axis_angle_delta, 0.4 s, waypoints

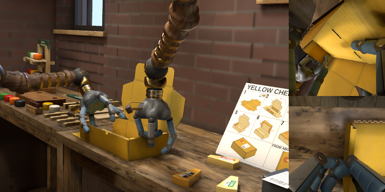R 608 -163 43, -6 -4 -100, 70 71 -7, 31, tips 0 14 160, -26 0 113, -6 65 182, -44 0 179. L 612 127 61, 2 -79 -62, -1 62 -79, 86, tips 0 58 177, 98 -1 181, 0 -47 179, -105 2 177. Base. Camera -274 -1224 452, 61 77 -16, 79 -62 4

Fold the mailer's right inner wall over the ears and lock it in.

right position: 0.1 -0.1 -1.5; rotation: -0.90 -0.27 -0.35 0.7; gripper: 2.8; thumb: 0.0 0.0 -0.2; index: 0.1 -0.1 0.3; middle: -0.1 -0.4 0.0; ring: 0.1 0.0 0.0
left position: -0.1 0.1 -0.3; rotation: -0.27 0.54 -0.80 0.3; gripper: 9.9; thumb: 0.0 1.4 0.2; index: -0.2 -0.1 0.0; middle: 0.0 0.0 0.0; ring: 0.5 -0.2 0.2
base: 0.0 0.0 0.0
